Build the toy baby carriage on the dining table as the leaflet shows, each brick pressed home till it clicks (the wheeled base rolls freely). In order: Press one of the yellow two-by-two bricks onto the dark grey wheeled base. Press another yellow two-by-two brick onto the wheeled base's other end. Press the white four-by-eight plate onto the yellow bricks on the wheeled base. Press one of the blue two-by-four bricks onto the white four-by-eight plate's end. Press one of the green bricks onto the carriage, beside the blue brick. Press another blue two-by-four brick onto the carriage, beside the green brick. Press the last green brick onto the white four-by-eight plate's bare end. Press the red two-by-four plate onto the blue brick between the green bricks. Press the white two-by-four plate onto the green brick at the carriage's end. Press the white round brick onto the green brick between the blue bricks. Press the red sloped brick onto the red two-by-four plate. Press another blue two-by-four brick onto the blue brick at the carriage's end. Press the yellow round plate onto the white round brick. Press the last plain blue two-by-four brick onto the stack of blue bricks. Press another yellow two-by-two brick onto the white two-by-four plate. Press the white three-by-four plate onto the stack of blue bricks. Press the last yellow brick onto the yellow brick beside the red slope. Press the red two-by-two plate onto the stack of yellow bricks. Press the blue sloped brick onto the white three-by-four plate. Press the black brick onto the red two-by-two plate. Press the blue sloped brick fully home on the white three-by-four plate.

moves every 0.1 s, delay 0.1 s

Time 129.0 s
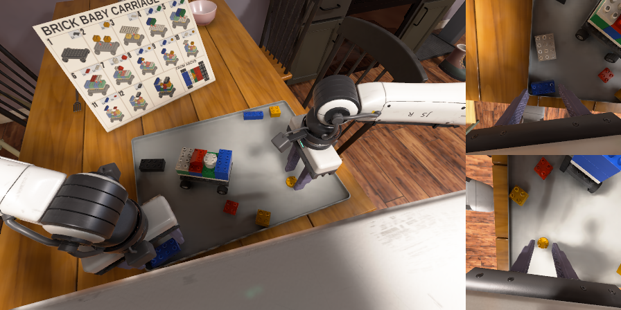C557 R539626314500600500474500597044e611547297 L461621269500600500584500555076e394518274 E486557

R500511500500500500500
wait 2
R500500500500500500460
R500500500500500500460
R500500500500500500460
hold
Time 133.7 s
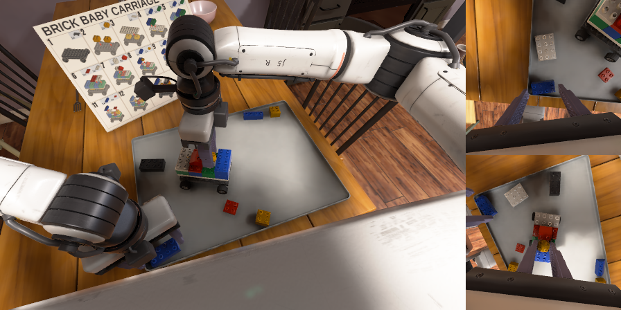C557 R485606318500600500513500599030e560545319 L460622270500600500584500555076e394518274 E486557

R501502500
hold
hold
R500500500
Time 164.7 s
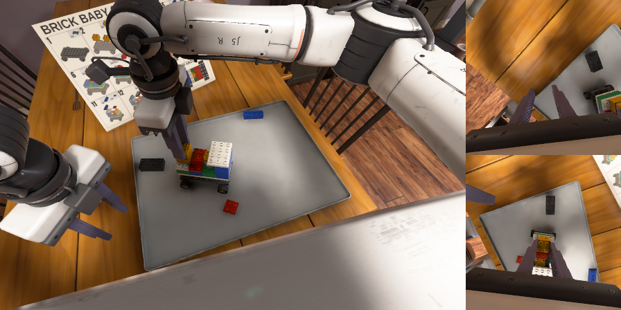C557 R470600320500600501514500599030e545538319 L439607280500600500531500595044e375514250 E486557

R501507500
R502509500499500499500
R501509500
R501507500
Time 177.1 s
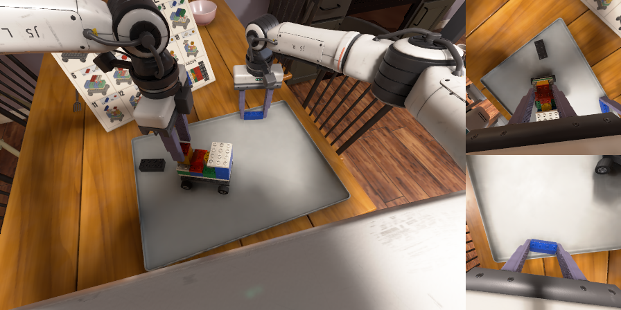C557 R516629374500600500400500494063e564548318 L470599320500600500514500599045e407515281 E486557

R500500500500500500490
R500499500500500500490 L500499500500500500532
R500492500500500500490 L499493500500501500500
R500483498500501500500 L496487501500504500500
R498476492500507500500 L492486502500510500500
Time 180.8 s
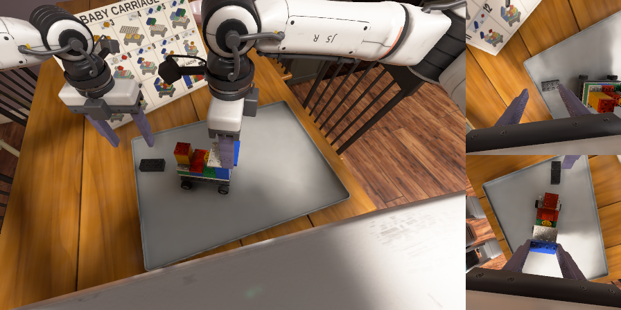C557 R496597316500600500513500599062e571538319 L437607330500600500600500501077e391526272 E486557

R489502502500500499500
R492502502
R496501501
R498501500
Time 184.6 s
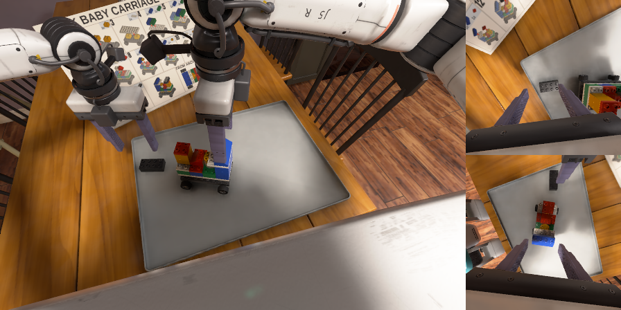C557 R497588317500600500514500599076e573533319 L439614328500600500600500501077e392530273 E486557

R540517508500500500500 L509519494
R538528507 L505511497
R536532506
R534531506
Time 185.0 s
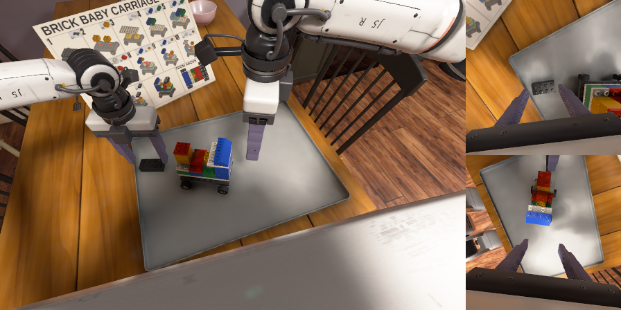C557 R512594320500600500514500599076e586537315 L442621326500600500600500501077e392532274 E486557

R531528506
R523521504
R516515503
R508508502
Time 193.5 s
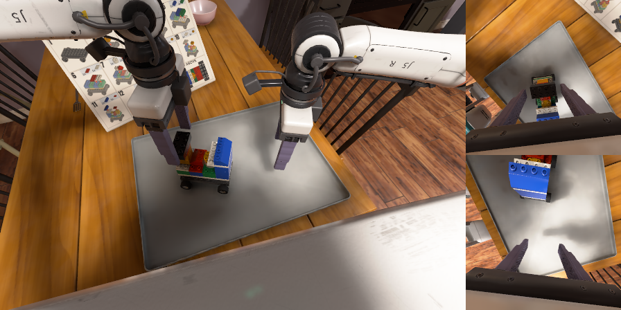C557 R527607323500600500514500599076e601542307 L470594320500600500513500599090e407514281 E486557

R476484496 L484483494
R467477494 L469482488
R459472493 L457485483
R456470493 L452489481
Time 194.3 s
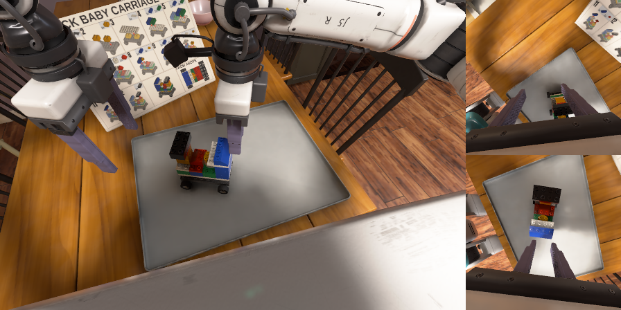C557 R496590317501600500514500599037e568536319 L440583308501600501514499599090e382511259 E486557

R488504498 L488498496
R496506500
R500507501 L500500499
R500507500 L500500500
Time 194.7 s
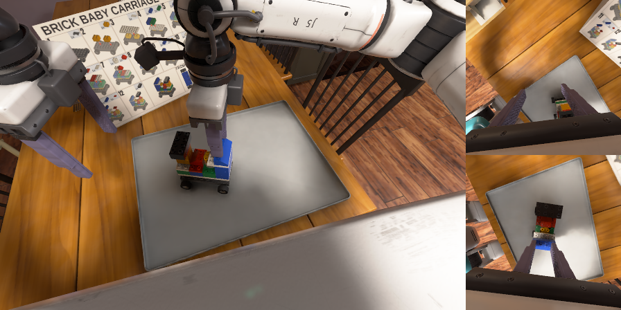C557 R491592317500600500514500599037e565537320 L436582307500600500514500599090e380511256 E486557

R500507499
R500509499
R501510500499500500500
R502512500
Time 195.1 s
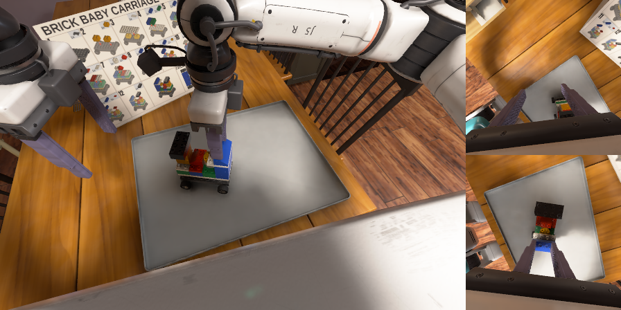C557 R491594317500600500514500599037e565538320 L435582307500600500514500599090e380511256 E486557

R502513500
hold
R502508500
R502503500500500499500
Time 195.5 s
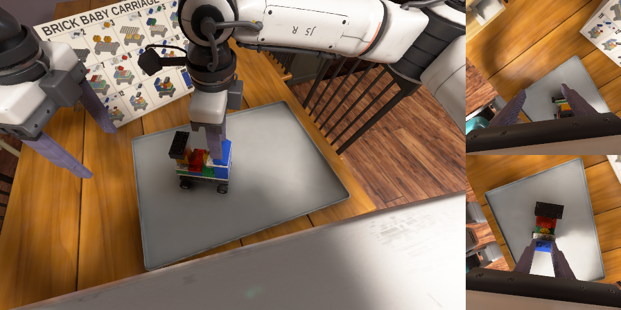C557 R491594317499600500513500599037e566538320 L436582307500600500514500599090e380512257 E486557

R501499500
R501495500
R500494500
R500497500
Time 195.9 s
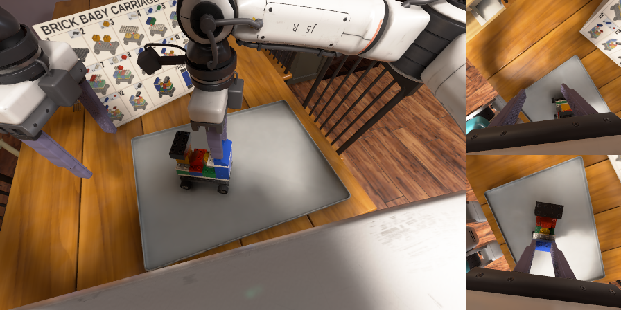C557 R491593317500600500514500599037e565537320 L436582307500600500514500599090e380511256 E486557

hold
hold
R503495501
R509491503500500500540
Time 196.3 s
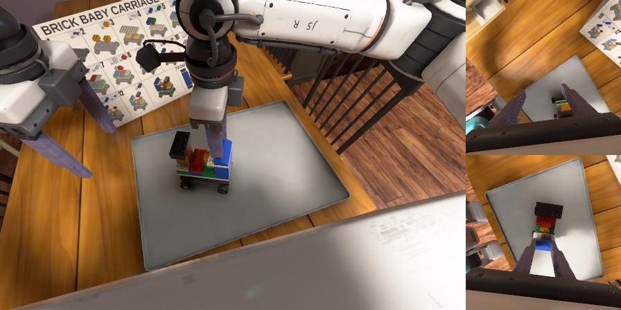C557 R492592317500600500513500599037e565537320 L436582307500600500514500599090e380511256 E486557

R519490508500500500540
R530490512500500500540
R538489514500500500540
R541489515500500500540e538492490 Le500500500
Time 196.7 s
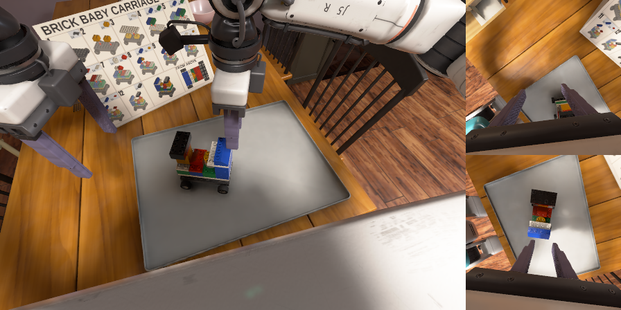C557 R501587321500600500514500599054e573535319 L436582307500600500514500599090e380511256 E486557

R538490515500500500525e536485489 Le500500500
R534491513e532486488
R526493509e520491491
R517496506
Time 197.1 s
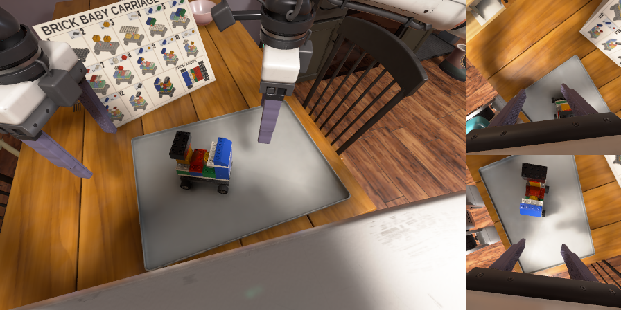C557 R517583326499600500514500599090e589530314 L436582307500600500514500599090e380512256 E486557

R508498503
hold
R500500500
hold
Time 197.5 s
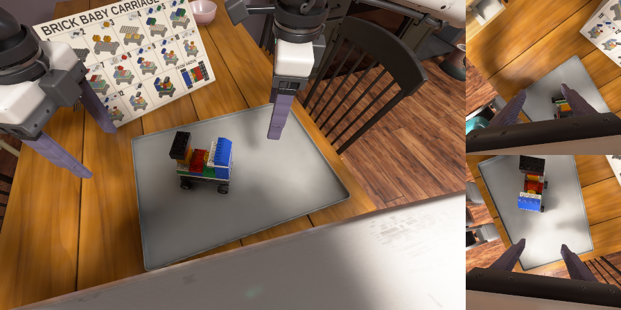C557 R520582327500600500514500599090e593530312 L436582307500600500513500599090e380511256 E486557

hold
hold
hold
hold
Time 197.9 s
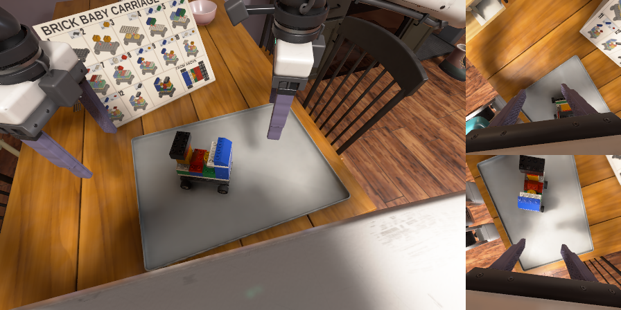C557 R520582327500600500514500599090e593530312 L436582307500600500514500599090e380511256 E486557

hold
hold
hold
hold
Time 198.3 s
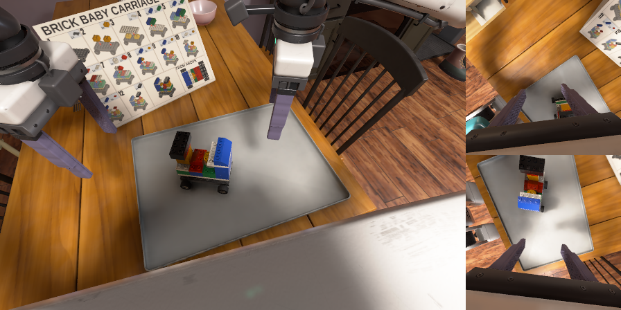C557 R520582327500600500514500599090e593530312 L436582307500600500514500599090e380511256 E486557

done
